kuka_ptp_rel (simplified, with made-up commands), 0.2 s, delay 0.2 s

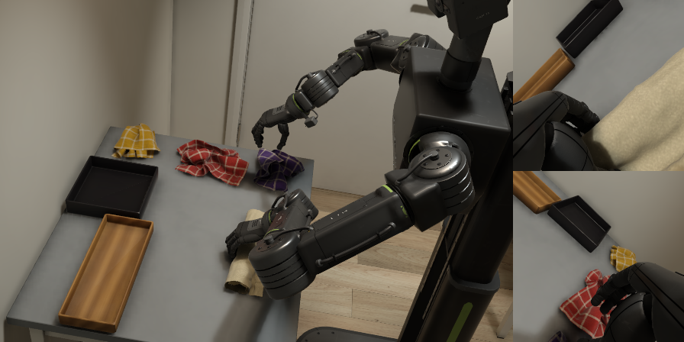R joints 29 65 -54 142 25 -81 70, 390 -204 152, 0 0 -100, 100 0 0, 36, tips 12 15 104, 18 64 105, 3 64 105, -11 64 102, -23 66 92. L joints 62 29 -112 115 12 -77 106, 396 41 15, 1 -2 -100, -100 6 -1, 42, tips 13 -13 105, 18 -67 105, 3 -68 105, -10 -66 102, -23 -65 92. Torso joints 764. Base. Camera 336 1093 1111, 5 -78 -63, -98 -15 11

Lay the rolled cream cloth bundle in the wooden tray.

R: GRIP(36.4)
L: GRIP(25.6)
L: SET_thumb({thumb_x 0.3, thumb_y -1.0, thumb_z -0.2})
L: SET_index({index_x 0.0, index_y 1.6, index_z -0.4})
L: SET_little({little_x 0.0, little_y 1.2, little_z 0.0})
